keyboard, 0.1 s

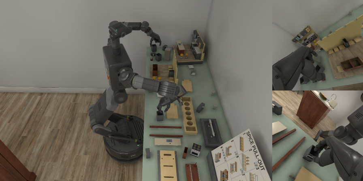R 169 1224 1032, -10 99 -2, -99 -10 -7, 18, tips 15 30 125, 24 63 126, 6 63 125, -10 40 66, -21 39 59. L 153 1053 1724, 0 100 0, -99 0 -12, 48, tips 15 -3 124, 15 -90 125, 6 -44 74, -10 -40 66, -21 -39 59. Base. Camera 2124, -2 69 72, 100 3 0

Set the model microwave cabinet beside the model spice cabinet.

R> f8
